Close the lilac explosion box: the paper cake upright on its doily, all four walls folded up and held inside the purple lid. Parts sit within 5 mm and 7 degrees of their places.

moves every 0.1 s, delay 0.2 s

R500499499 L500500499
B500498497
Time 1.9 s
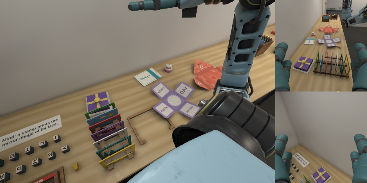C550 R504524344406513531532513594112t519434631i519566631m481566631r481434631e579589321 L422561286579520558559500419112t519566631i519434631m481434631r481566631e402599200 E457550

B500492488
R501500499 L501499499 B499484476
B498476463
B497468451
B496462441
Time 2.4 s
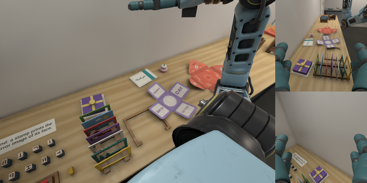C549 R504524344406513531533512594112t519434631i519566631m481566631r481434631e580589321 L422561286579520558559500419112t519566631i519434631m481434631r481566631e403599201 E457550

B495456433
B494452427
B494449422
B494447418
B494447417
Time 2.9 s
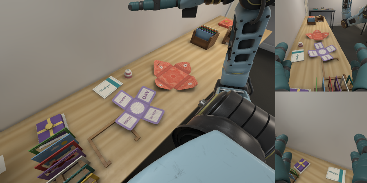C550 R504524344406513531533513594112t519434631i519566631m481566631r481434631e575589321 L422561286579520558559500419112t519566631i519434631m481434631r481566631e401599195 E457550

B493448419
B494450423
B495453428
B496458435
B496463444
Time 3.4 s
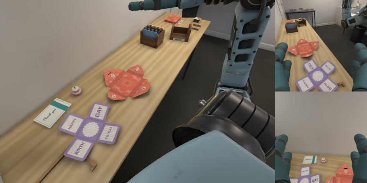C550 R504524344406513531532513594112t519434631i519566631m481566631r481434631e579589320 L422561285579520558559500419112t519566631i519434631m481434631r481566631e402599199 E457550

B497470454
B498478466
B499486478
hold
hold
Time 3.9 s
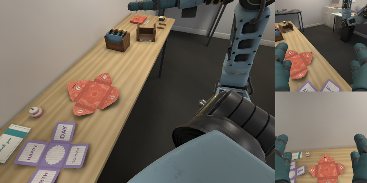C550 R504524343406513531532513594112t519434631i519566631m481566631r481434631e577589320 L421561285579520558559500419112t519566631i519434631m481434631r481566631e401599198 E457550

hold
hold
hold
hold
hold
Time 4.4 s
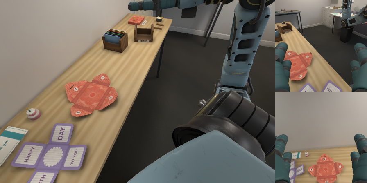C549 R504524344406513531533513594112t519434631i519566631m481566631r481434631e579589321 L422561286579520558559500419112t519566631i519434631m481434631r481566631e402599200 E457550

R500499498
hold
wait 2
E502500
E519503
E548507
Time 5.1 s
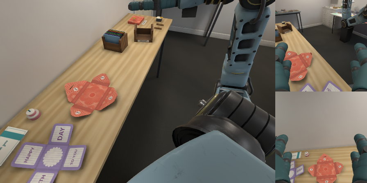C550 R504524344406513531533513594112t519434631i519566631m481566631r481434631e579589321 L422561286579520558559500419112t519566631i519434631m481434631r481566631e402599200 E457550

E581511
E602514
E604514
E584512
hold
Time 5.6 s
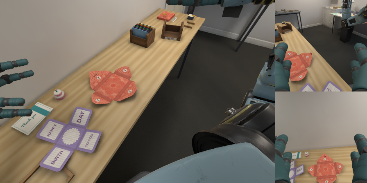C552 R533523339417513554555513582112t519434631i519566631m481566631r481434631e599589298 L438560304591520536537500407112t519566631i519434631m481434631r481566631e397598227 E472552

hold
hold
hold
hold
hold
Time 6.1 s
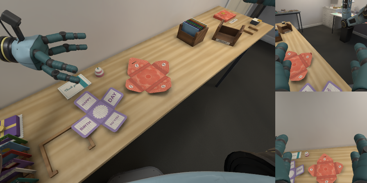C554 R562522326436513576577513563112t519434631i519566631m481566631r481434631e614588268 L462559320598520508508500400112t519566631i519434631m481434631r481566631e400598257 E488554

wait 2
L501498499498500499500
L503494499494499496500
L505489499488499492500e499499500
L508482499481498487500e499499500
L509477500473498483500e498498500
L511471501465499479500e498499500
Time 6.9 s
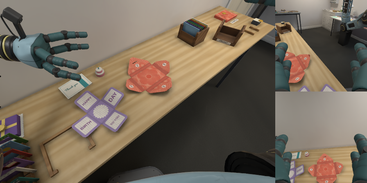C554 R562522326436513576577513563112t519434631i519566631m481566631r481434631e614588267 L463557320598516507509492401112t519566631i519434631m481434631r481566631e400598257 E489554

L510466502456500475500e498499500
L509461505448502471500e498499499
L506458508440505467500e498499499
L502457513433509464500e498499499
L496459519426514460500e498499499
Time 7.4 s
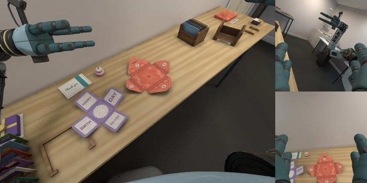C554 R562522326436513576577513563112t519434631i519566631m481566631r481434631e614588267 L467544321599489507499440420112t519566631i519434631m481434631r481566631e399596258 E489554

L491462527419519457500e498498498
L486469535414524454500
L483479543411528451500
L480491550409532448500
L479506556408534444500
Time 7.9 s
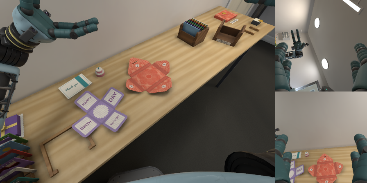C554 R562523326436513576577513563112t519434631i519566631m481566631r481434631e614588267 L465528331584449520447417513112t519566631i519434631m481434631r481566631e398596257 E489554

L479522559407535440500
L481538559408534436500
L484554556410532433500
L488568551413527431500
L493579542416522431500e499501499
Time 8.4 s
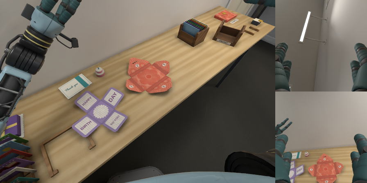C554 R562523326436513576577513563112t519434631i519566631m481566631r481434631e614588267 L457533354557444560453538580112t519566631i519434631m481434631r481566631e396594257 E489554

L498586531419516433500e498500499
L501589520424510436500e497498499
L503589509428503440500e497497499
L505585499433499446500e497497499
L507579490439495453500e497497499
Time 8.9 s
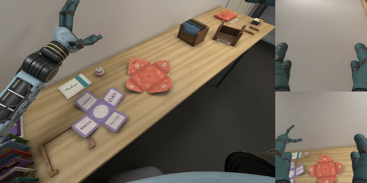C554 R562522326436513576577513563112t519434631i519566631m481566631r481434631e614588267 L454565370544487589540591494112t519566631i519434631m481434631r481566631e395594256 E489554

L507570485445493460500e497497500
L507561481452491467500e498497500
L506550481460491473500e498497501
L505539482468492479500e498497501
L504528485476494485500e499498501
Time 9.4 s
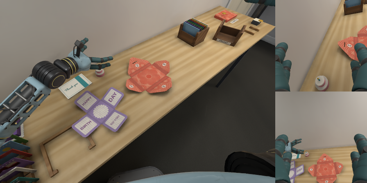C554 R562523326436513576577513563112t519434631i519566631m481566631r481434631e614588267 L457598365543535583583521448112t519566631i519434631m481434631r481566631e394593255 E489554

L502517490485496491500e500499501
L501508494492498496500
L500503497
hold
hold
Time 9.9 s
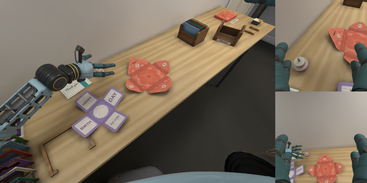C554 R562522326436513576577513563112t519434631i519566631m481566631r481434631e614588267 L458606362544546577587498451112t519566631i519434631m481434631r481566631e394593255 E489554

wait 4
L499499498
hold
hold
hold
R499501500t500501500i500499500m500499500r500501500 L499499499t500499500i500501500m500501500r500499500
R500509505500497498500t500512500i500488500m500488500r500512500 L496500503499499500500t500488500i500512500m500512500r500488500
R498519511499494496500 L493500506498498501500
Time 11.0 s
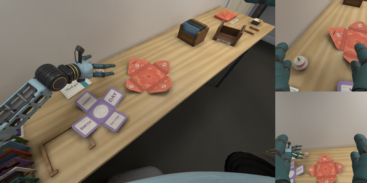C554 R562523326436513576577513563112t519434631i519566631m481566631r481434631e614588267 L458606361544547577587498451112t519566631i519434631m481434631r481566631e394592255 E489554

R492532516499489494500t500507500i500493500m500493500r500506500 L490501509498497502500t500489500i500511500m500511500r500489500
R483543517498486492500t500508501i500487502m500487502r500513502 L489501511498496502500t500489500i500511500m500511500r500489500
R473550515498484490500t500502500i500498500m500498500r500502500 L486502514497495503500t500489500i500511500m500511500r500489500
R464554511498483489500t500511501i500484501m500484501r500516501 L484503516496495503500t500498500i500504500m500504500r500496500
R458555507498482489500t500499499i500502498m500502498r500498498 L482503517496494503500t500487500i500521500m500521500r500479500
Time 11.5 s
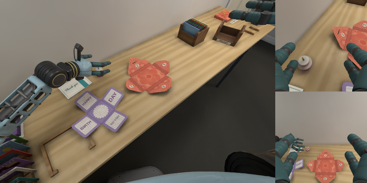C554 R559533331429518568570509571089t519447632i519552632m481552632r481448632e611592266 L455606365541549577589498454085t519550631i519449631m481449632r481551631e394592257 E489554

R455555503497482489500t500509500i500486500m500486500r500513500 L481503517496494503500t500497500i500504500m500504500r500496500
R454554501497482489500t500495499i500507499m500507499r500493499 L483502515497495503500t500500499i500500499m500500499r500500499
R453553500497483489500r500494499 L487501513497496502500t500503499i500495499m500495499r500505499
R453553498498483490500 L489501510497497502500
R453553496498483490500 L491501509498497502500t500499500
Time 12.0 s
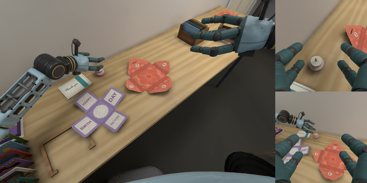C554 R541557334418533546550502587082t519450632i519548632m481548632r481452632e608597264 L448608372533555577592499461071t519544631i519457631m481457631r481543631e397590262 E489554

R453553492498483490500 L493501506
R453552488498483489500
R453551484498483489500 L498500500500499500500
R455551481497483489500
R458549478498484490500
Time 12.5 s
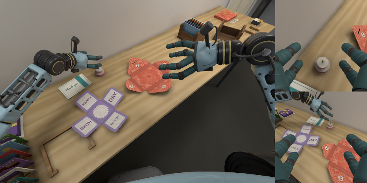C554 R524576332415544528531499595089t519448631i519552632m481552632r481448631e608597266 L446608374530557576593500463070t519543631i519457631m481457631r481543631e398589264 E489554

R462546478498485491500
R469539482498487492500
R476530487498490494500 L500499499
R486519493499494496500
hold
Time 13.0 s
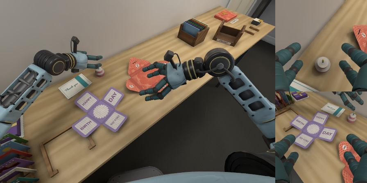C554 R508595324417555509510500599089t519447631i519552632m481552632r481447631e606597271 L446608374530557576593500464070t519543631i519457631m481457631r481543631e398589264 E489554

R498503498
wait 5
R500499498
hold
hold
hold
L502510501
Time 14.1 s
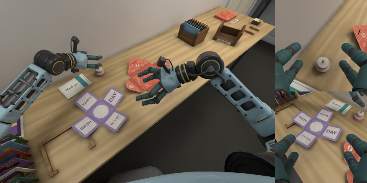C554 R506599323418557505506500600089t519447631i519552632m481552632r481447631e604598273 L446608374530557576593500464070t519543631i519457631m481457631r481543631e398589264 E489554

L504522504
L506536506e511509503
L507543508e513510504
L507543508
L506539507
L504531505
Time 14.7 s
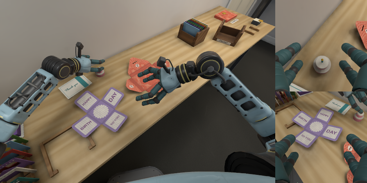C554 R506599323418557505506500600089t519447631i519552632m481552632r481447631e604598273 L447617376530557576593500464070t519543631i519457631m481457631r481543631e401592264 E489554

L503524504
L502514502
hold
hold
Lt500494500i500506500m500506500r500494500
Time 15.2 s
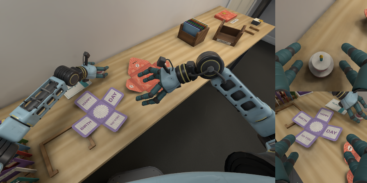C554 R506599323418557505506500600089t519447631i519552632m481552632r481447631e604598273 L449630379530557576593500464070t519543631i519457631m481457631r481543631e405595265 E489554

Lt500488500i500512500m500512500r500488500
Lt500488500i500512500m500512500r500488500
Lt500498500i500503500m500503500r500497500
Lt500495499i500508499m500508499r500492499
Lt500498500i500502500m500502500r500498500
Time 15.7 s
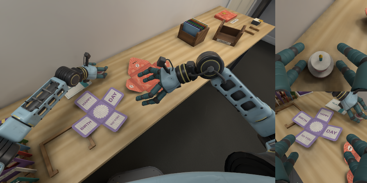C554 R506599323418557505506500600089t519447631i519552632m481552632r481447631e604598273 L449630379530557576593500464052t519533631i519465631m481465631r481535631e405595265 E489554

Lt500494499i500508499m500508499r500492499
Lt500499500i500502500m500502500r500498500
Lt500497500i500506499m500507499r500493499
Lt500501500i500499500m500501500r500499500
Lt500501500
hold
Lt500501501m500502500r500498500
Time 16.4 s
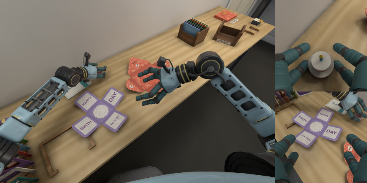C554 R506599323418557505506500600089t519447631i519552632m481552632r481447631e604598273 L449630379530557576593500464040t519529630i519472630m481469631r481531631e405595265 E489554

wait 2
L499489499
L500478498500501500500m500503500r500497500
L501468490500504500500
L503466479500508500500
L504474462500514500500r500497500
L506483448500519500500
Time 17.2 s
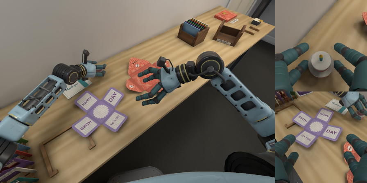C554 R506599322418557505506500600089t519447631i519552632m481552632r481447631e604598273 L449625379530557576593500463043t519530631i519471631m481469631r481531631e404594265 E489554

L507492438500523500500m500504500e464487465
L509495434500525500500r500496500
L509497433499526499500m500504499r500496499
L510497432499526499500
L510497432499526499500
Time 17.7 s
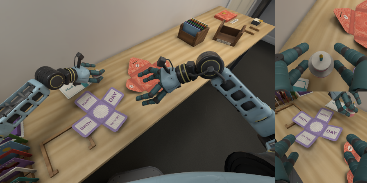C554 R506599323418557505506500600089t519447631i519552632m481552632r481447631e604598273 L452618360547557567582501442043t519530631i519471631m481470632r481531632e392590254 E489554

L510497432499526500500
L509497435499525500500m500504499
L509497439500524499500r500496499
L507498449500520499500
L506498461500516499500
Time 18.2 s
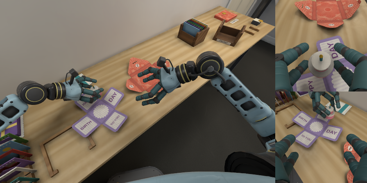C554 R506599323418557505506500600089t519447631i519552632m481552632r481447631e604598274 L456617334566558548558500419043t519530631i519471631m481470631r481530631e382584240 E489554

L504499475m500505499r500495499
L502499487499506500500
hold
hold
hold
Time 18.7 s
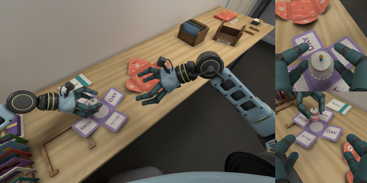C554 R506599323418557505506500600089t519447631i519552632m481552632r481447631e604598274 L458617319575557534541500409043t519530631i519471631m481470631r481530631e379580234 E489554

Lr500495500
hold
hold
L501500499m500505500
hold
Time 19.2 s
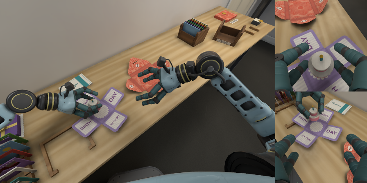C554 R506599323418557505506500600089t519447631i519552632m481552632r481447631e604598274 L458617319575558532540500408043t519530631i519471631m481470631r481530631e379580234 E489554

hold
hold
Lm500506499r500494499
L502505500
L504515502
L506525503
